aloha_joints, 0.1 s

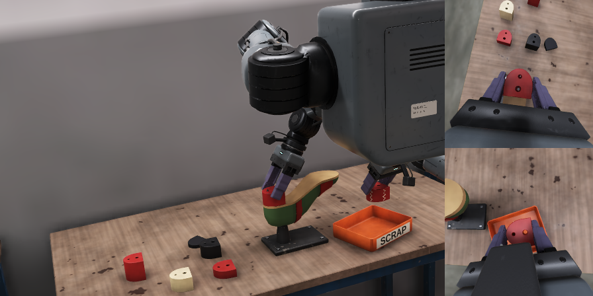R joints -16 -3 -2 123 -10 -72 -1, 445 -185 903, 56 12 -82, 20 -98 -1, 53. L joints 97 -13 -139 71 -77 19 80, 490 109 933, -1 53 -85, 100 3 0, 55. Torso joints 490. Base. Camera -885 613 1524, 92 -25 -30, -29 -95 -10
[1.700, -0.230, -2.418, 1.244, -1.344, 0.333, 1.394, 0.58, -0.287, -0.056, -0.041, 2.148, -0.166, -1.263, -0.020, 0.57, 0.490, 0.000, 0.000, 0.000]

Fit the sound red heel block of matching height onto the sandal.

[1.700, -0.228, -2.418, 1.248, -1.342, 0.329, 1.395, 0.77, -0.286, -0.057, -0.042, 2.150, -0.167, -1.266, -0.020, 0.47, 0.490, 0.000, 0.000, 0.000]
